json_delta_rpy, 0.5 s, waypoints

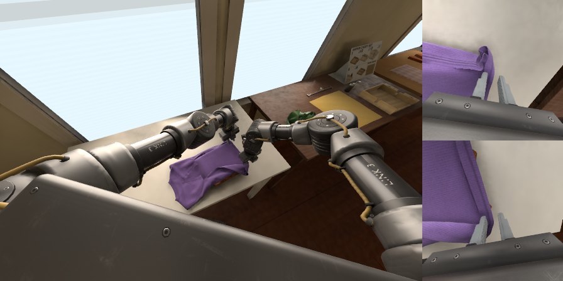R 539 -91 61, 14 -7 -99, 69 -71 15, 25. L 654 25 61, 13 -21 -97, 69 -69 24, 24. Base. Head 14 54. Camera 118 18 788, 57 14 -81, 25 -97 0

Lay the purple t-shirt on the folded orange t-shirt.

{"right": {"position": {"x": 5.4, "y": -5.2, "z": 36.1}, "rotation": {"roll": -0.2, "pitch": -0.1, "yaw": 0.0}}, "left": {"position": {"x": 5.2, "y": -5.6, "z": 35.3}, "rotation": {"roll": -0.3, "pitch": -0.2, "yaw": 0.0}, "grip": 0.21}, "base": {"forward": 0.1, "left": 0.0, "turn_left": 0.0}}
